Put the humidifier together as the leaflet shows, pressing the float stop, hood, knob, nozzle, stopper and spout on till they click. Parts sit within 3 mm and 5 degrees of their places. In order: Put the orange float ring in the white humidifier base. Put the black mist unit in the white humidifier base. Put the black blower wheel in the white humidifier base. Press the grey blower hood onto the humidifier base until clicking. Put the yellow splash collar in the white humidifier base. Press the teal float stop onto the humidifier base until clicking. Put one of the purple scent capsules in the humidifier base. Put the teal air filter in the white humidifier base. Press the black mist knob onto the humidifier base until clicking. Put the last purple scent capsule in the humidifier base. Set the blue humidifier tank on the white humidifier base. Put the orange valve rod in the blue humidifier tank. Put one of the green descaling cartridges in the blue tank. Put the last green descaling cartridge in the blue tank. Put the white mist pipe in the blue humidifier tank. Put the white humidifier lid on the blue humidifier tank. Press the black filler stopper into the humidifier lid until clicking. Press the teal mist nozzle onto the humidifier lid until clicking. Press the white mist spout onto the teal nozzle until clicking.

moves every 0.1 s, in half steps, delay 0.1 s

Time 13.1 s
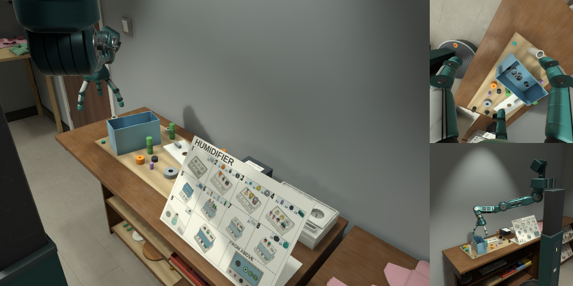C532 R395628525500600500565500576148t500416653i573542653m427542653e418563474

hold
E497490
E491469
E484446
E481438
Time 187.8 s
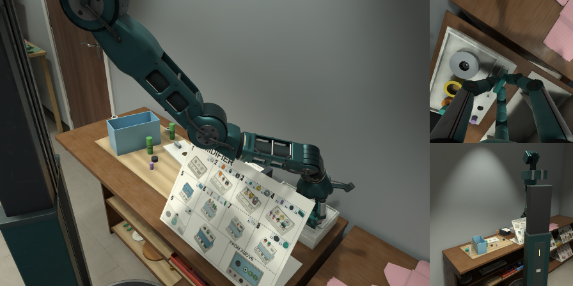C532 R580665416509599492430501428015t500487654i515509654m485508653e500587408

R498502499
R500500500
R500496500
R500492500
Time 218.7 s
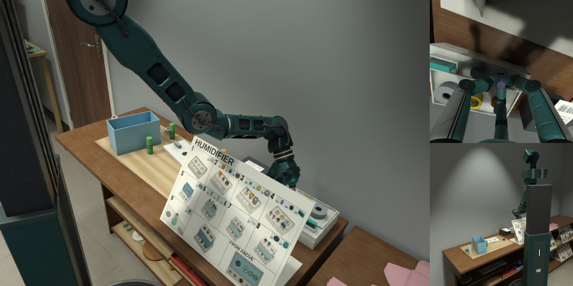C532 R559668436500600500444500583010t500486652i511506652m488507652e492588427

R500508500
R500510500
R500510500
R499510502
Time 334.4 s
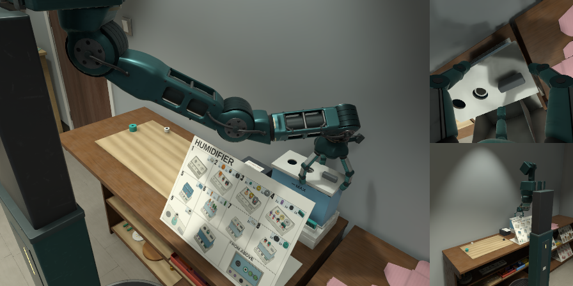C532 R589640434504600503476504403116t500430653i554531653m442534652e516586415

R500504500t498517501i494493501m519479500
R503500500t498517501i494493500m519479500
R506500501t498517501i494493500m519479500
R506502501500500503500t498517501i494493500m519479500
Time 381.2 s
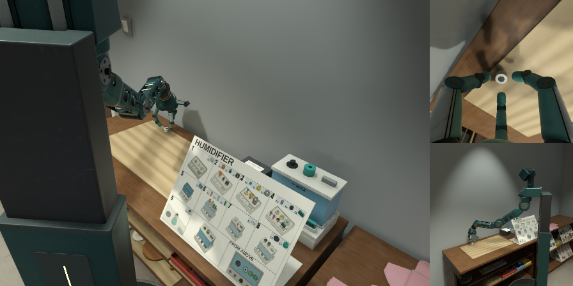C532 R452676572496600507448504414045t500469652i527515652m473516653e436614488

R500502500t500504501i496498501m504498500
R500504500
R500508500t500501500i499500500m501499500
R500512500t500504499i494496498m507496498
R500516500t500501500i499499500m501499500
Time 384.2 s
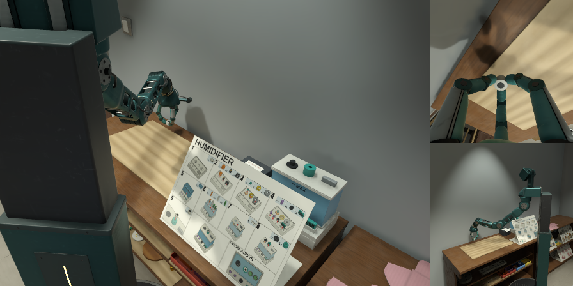C532 R457666564496600505444502417020t500481652i515509653m484509652e438620482

R558462411492516499500t500514493i482490489m519489489
R560468410493518498500
R558474408495520497500i482490489
R558474411493520495500
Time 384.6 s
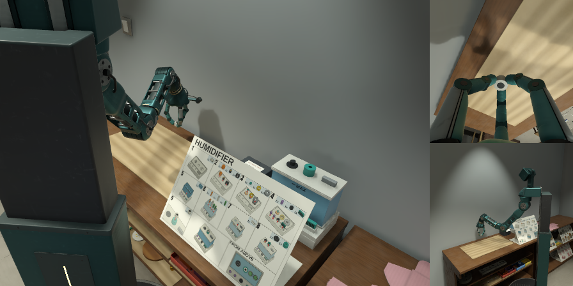C532 R469659545497600501434499425020t500481652i515509652m484509652e442628472

R560474410495520494500
R560474410498522494500
R558476408499524496500
R560474410500526494500
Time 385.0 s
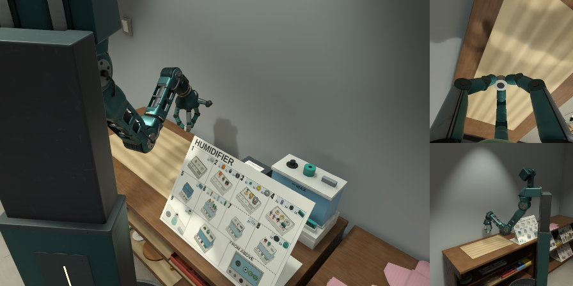C532 R482653525501600501423501436020t500481652i515509652m484509652e446633463

R560474410500526494500
R557474409500526494500
R557474409503524495500
R557474409505524493500
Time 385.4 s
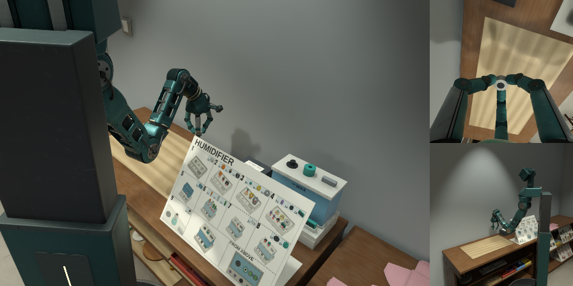C532 R494648506506600503413506452020t500481652i515509652m484509652e449636455

R558474408506522492500
R557472409508520494500
R557470409509518492500
R557472409511516491500
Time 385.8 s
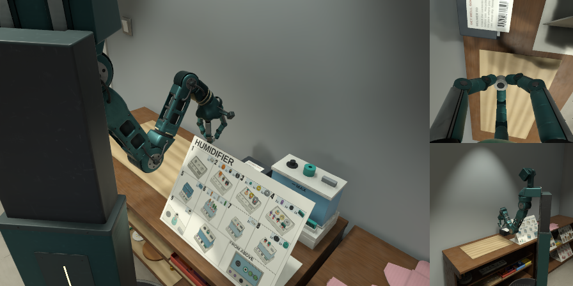C532 R508641484513599509407515468020t500481652i515509652m484509652e454638447

R557472409514514488500
R555468411515514487500
R557462412515512490500
R559458418516508494500
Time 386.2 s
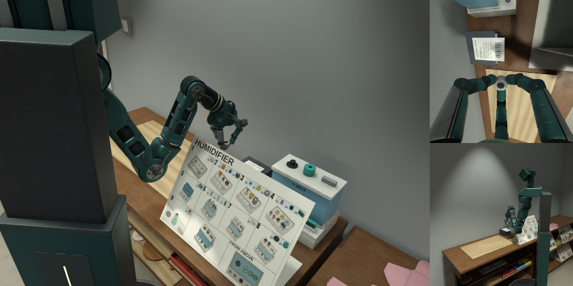C532 R519634467521596518406524478020t500481652i515509652m484509652e459639437

R563454423515506503500
R565450426511506509500
R572448430507506515500
R579450438506506519500
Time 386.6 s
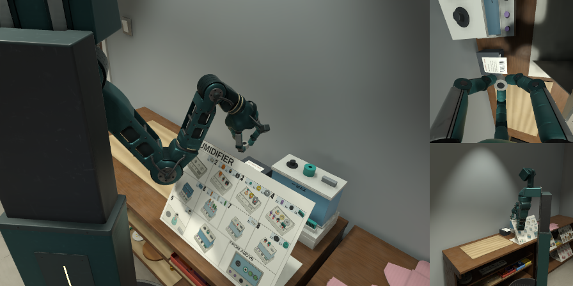C532 R533624452516595526403521484020t500481652i515509652m484509652e476631429

R586452447504512523500
R593456458501518526500
R601468474491526521500
R609482489480532517500
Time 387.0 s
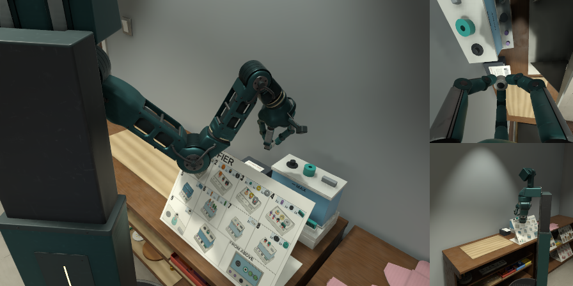C532 R556615442501597523400501499020t500481652i515509652m484509652e495613425

R610502503474534509500
R607522508471536503500
R590546507473532499500
R569562504477524498500
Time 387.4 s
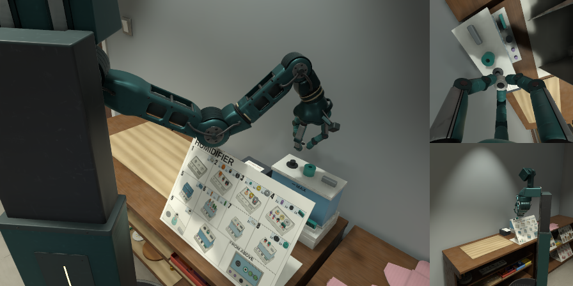C532 R575619442499600506402497521020t500481652i515509652m484509652e504598433

R541564502486514496500
R517552501493506495500
R504534502
R500516503m518488489
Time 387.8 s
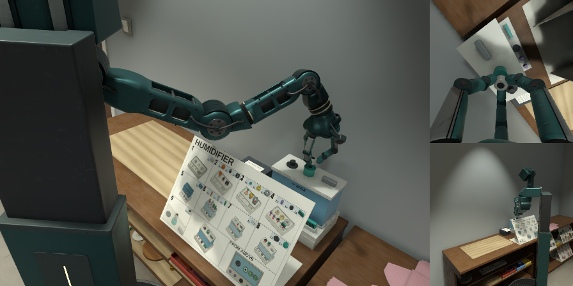C532 R580630441500600500404500527020t500481652i515509652m484509652e503597435

Rm518488489
Rm518488489
Rm518488489
Rm518488489
Rm518488489
Rm518488489
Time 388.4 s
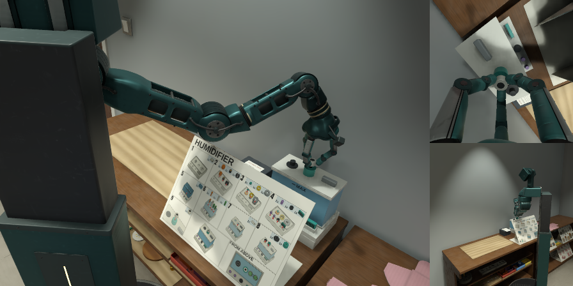C532 R580631442501600500404501527020t500481652i515509652m484509652e503598435

Ri482490489m518488489
R500506500506500498500i482490489m518488489
R500510503510500494500i482490489m518488489
R498510501509502495500m518488489
R500508500m518488489
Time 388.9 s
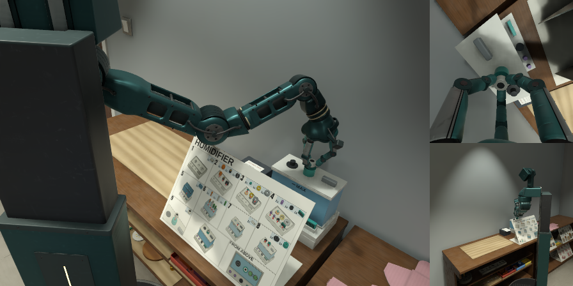C532 R580632442503600505404502528020t500481652i515509652m484509652e502601434

R500510500m518488489
R498510501m518488489
Rm518488489
Rm518488489
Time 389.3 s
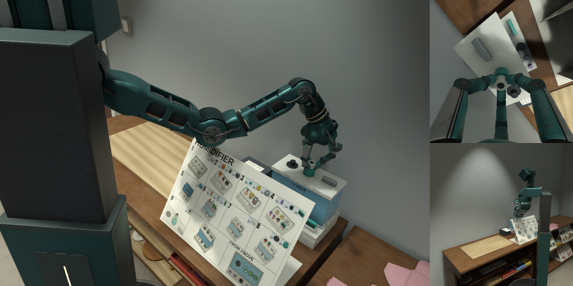C532 R580633442504600505404502528020t500481652i515509652m484509652e501602434

R500504500m518488489
Rm518488489
Rt500516492i479489487m521486486
R500506500t500519490i476487484m524484483
R500510500i475486483m525484483
R500514500i475486483m525484483
R500520500m525484483
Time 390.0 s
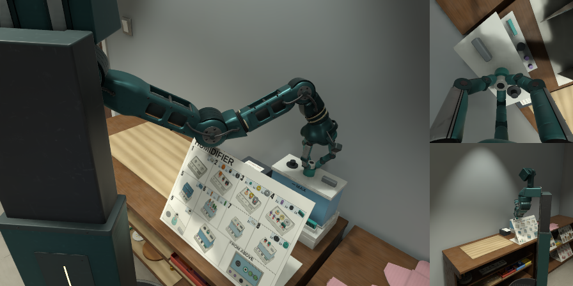C532 R581634442504600505404503528019t500481651i515508652m484509652e501602434

R500526500i475486484m525484483
R498530501i475487484m525484483
R500532500t500519490i475486483
R501534502
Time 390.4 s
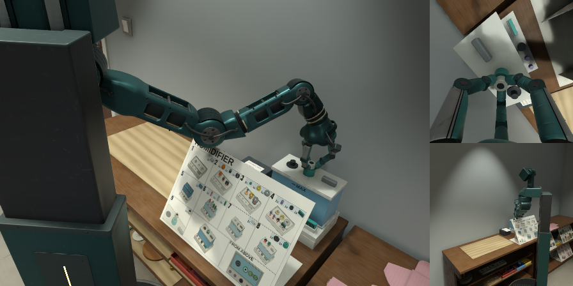C532 R580634442505600505404504528019t500482651i514508651m484509652e501602434

hold
hold
R501522502
R501512502
R500506500
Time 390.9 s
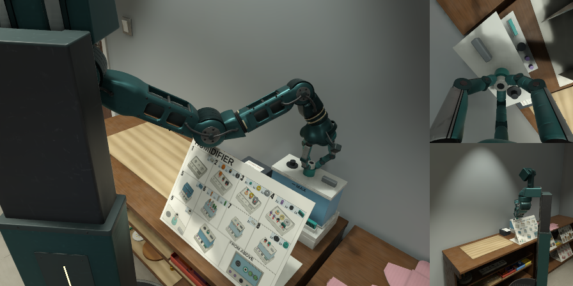C532 R581634442504600505404503528019t500482651i515508651m484509652e501602434

R500504500
R500502500
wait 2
Rt500510496i486492493m514492493
R500502500t500499500i499500500m501500500
Ri501500500m499500500
R500502500t500499500i501501500m499501500
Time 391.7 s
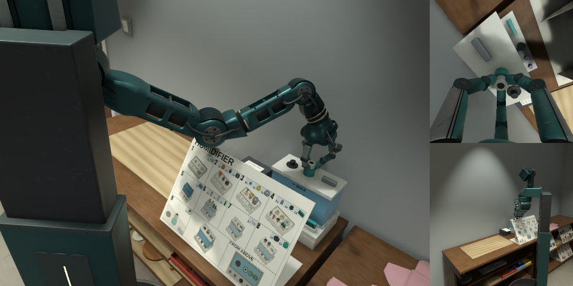C532 R580634442504600505404502528023t500479652i516509652m482510652e501602434

Rt500499500i502501500
Rt500498500i502501500m498501500
R500498500t500490500i510506500m492505500
R500494500t500485500i517510500m486508499
R501480502t500482500i518510500m484509500
